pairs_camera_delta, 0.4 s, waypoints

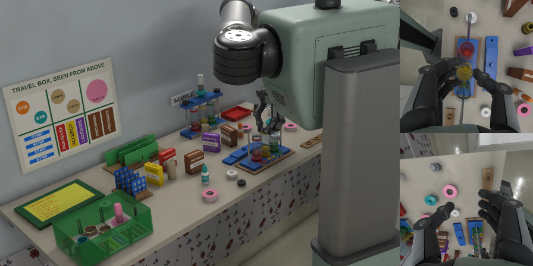R 402 -122 1897, 6 90 42, 67 28 -68, 47, tips 0 -33 145, 23 31 146, 0 31 147, -23 31 146. L 226 -16 1729, -22 97 11, -68 -23 69, 27, tips 0 20 144, 23 -17 145, 0 -24 146, -23 -14 145. Base. Camera 1759, -6 -90 -42

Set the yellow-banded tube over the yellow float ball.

R: position x=+0 y=+0 z=+0 grip=+1 thumb thumb_x=+0 thumb_y=+0 thumb_z=+0 index index_x=+0 index_y=+0 index_z=+0 middle middle_x=+0 middle_y=+0 middle_z=+0 ring ring_x=+0 ring_y=+0 ring_z=+0 | L: position x=+1 y=+5 z=+3 grip=-15 thumb thumb_x=+0 thumb_y=-7 thumb_z=-2 index index_x=+0 index_y=+0 index_z=+0 middle middle_x=+0 middle_y=+11 middle_z=-3 ring ring_x=+0 ring_y=+0 ring_z=+0 | base forward=+0 left=+0 turn_left=+0.0
